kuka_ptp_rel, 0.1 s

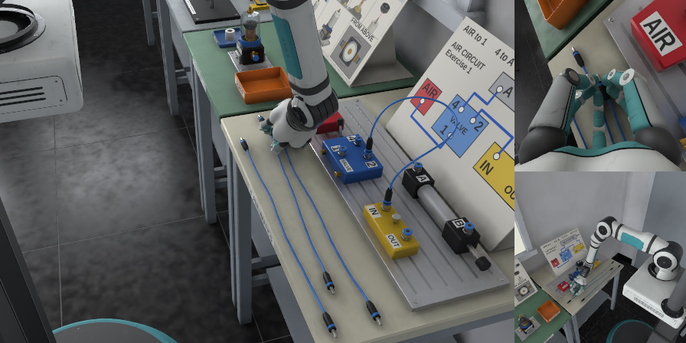R joints -5 77 87 77 44 24, 562 214 22, -1 68 -73, 0 -73 -68, 19, tips 0 -17 145, 16 -5 145, 12 13 145, -13 12 145, -16 -5 145. Torso joints 875. Base. Camera 206 -770 771, 22 74 -64, 96 -29 0

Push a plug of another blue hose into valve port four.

GRIP(15.5)
